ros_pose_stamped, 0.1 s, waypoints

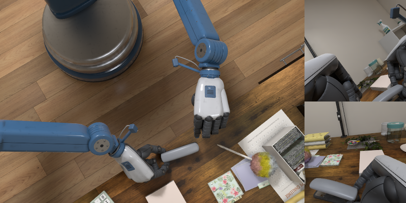R 864 -47 27, 16 64 -76, 97 -24 0, 9, tips 22 45 177, 22 88 178, 9 63 95, -14 59 84, -31 58 76. L 854 95 122, 57 -40 -72, -59 41 -70, 0, tips 31 -62 114, 25 -66 176, 8 -62 105, -14 -57 94, -31 -55 85. Camera 818 -57 1138, -14 8 -99, 53 85 -1
right_pose: {position: {x: 0.8645, y: -0.0469, z: 0.0267}, orientation: {x: -0.738, y: -0.577, z: -0.276, w: 0.214}}
right_gripper: {position: 0.0095}
right_thumb: {thumb_x: 0.0217, thumb_y: 0.0447, thumb_z: 0.1766}
right_index: {index_x: 0.0220, index_y: 0.0883, index_z: 0.1783}
right_middle: {middle_x: 0.0089, middle_y: 0.0626, middle_z: 0.0947}
right_ring: {ring_x: -0.0140, ring_y: 0.0591, ring_z: 0.0841}
right_little: {little_x: -0.0309, little_y: 0.0577, little_z: 0.0764}
left_pose: {position: {x: 0.8539, y: 0.0947, z: 0.1220}, orientation: {x: -0.431, y: 0.821, z: -0.334, w: 0.171}}
left_gripper: {position: 0.0000}
left_thumb: {thumb_x: 0.0307, thumb_y: -0.0625, thumb_z: 0.1140}
left_index: {index_x: 0.0247, index_y: -0.0662, index_z: 0.1762}
left_middle: {middle_x: 0.0084, middle_y: -0.0620, middle_z: 0.1054}
left_ring: {ring_x: -0.0140, ring_y: -0.0574, ring_z: 0.0936}
left_little: {little_x: -0.0315, little_y: -0.0547, little_z: 0.0848}

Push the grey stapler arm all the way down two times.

right_pose: {position: {x: 0.8647, y: -0.0475, z: 0.0267}, orientation: {x: -0.737, y: -0.577, z: -0.278, w: 0.218}}
right_gripper: {position: 0.0000}
right_thumb: {thumb_x: 0.0238, thumb_y: 0.0628, thumb_z: 0.1708}
right_index: {index_x: 0.0245, index_y: 0.0698, index_z: 0.1725}
right_middle: {middle_x: 0.0089, middle_y: 0.0627, middle_z: 0.0908}
right_ring: {ring_x: -0.0140, ring_y: 0.0601, ring_z: 0.0801}
right_little: {little_x: -0.0299, little_y: 0.0587, little_z: 0.0734}
left_pose: {position: {x: 0.8744, y: 0.0708, z: 0.1075}, orientation: {x: -0.435, y: 0.817, z: -0.339, w: 0.168}}
left_thumb: {thumb_x: 0.0308, thumb_y: -0.0628, thumb_z: 0.1138}
left_index: {index_x: 0.0239, index_y: -0.0682, index_z: 0.1768}
left_middle: {middle_x: 0.0084, middle_y: -0.0620, middle_z: 0.1052}
left_ring: {ring_x: -0.0140, ring_y: -0.0574, ring_z: 0.0935}
left_little: {little_x: -0.0316, little_y: -0.0547, little_z: 0.0843}
